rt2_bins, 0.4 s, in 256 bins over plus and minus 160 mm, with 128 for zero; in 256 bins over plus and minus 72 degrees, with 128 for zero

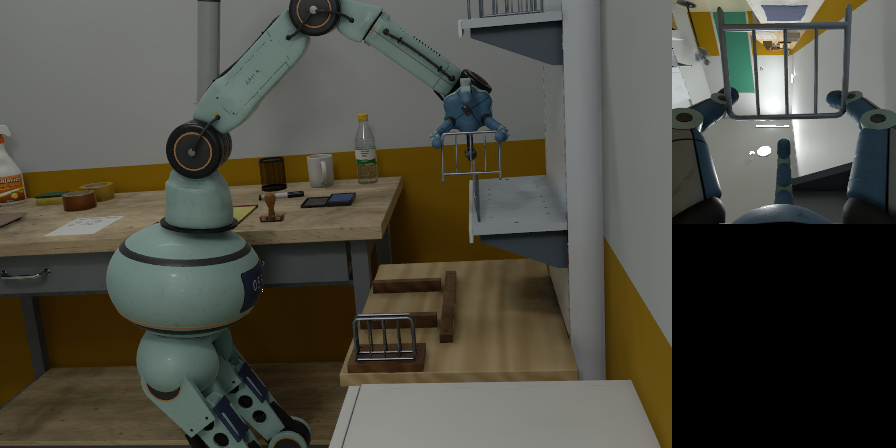R 539 -208 1158, 0 -99 -12, 86 -6 51, 92, tips 0 -64 146, 50 31 146, -34 20 146. Base. Camera 563 -1673 1337, -18 96 -23, 98 16 -9

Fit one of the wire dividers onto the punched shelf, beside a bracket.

0 188 134 107 138 129 128 117 128 128 128 128 128 128 128 128 128 128 128 128
